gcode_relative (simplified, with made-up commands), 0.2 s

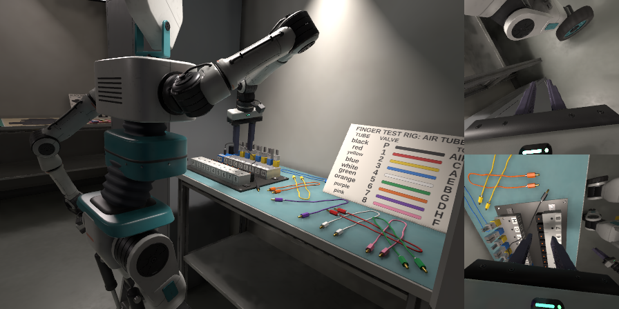R 416 -86 996, 21 19 -96, -94 32 -14, 50. L 63 372 513, 49 -19 -85, -77 36 -52, 30. Base. Camera -382 -810 1207, 70 68 -21, 71 -71 5

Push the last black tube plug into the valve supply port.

T1 G91 G1 X-1.6 Y-16.7 Z-4.9 A-5.3 B5.1 C-3.7 S50.2
